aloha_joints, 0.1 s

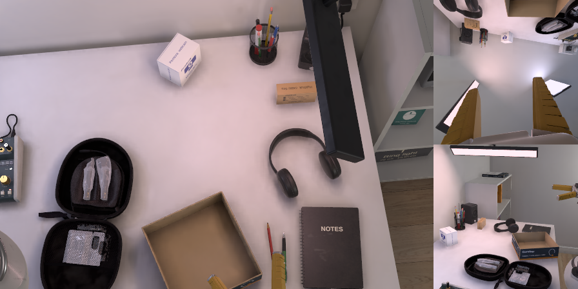R joints 50 4 142 86 106 72, 392 -42 358, 55 83 -7, -81 51 -28, 111. Torso joints 28. Camera 209 -184 1553, 27 27 -93, 65 -76 -4
[0.868, 0.070, 2.479, 1.498, 1.853, 1.261, 1.00, 0.028]

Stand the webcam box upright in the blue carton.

[0.868, 0.070, 2.479, 1.498, 1.853, 1.261, 1.00, 0.028]
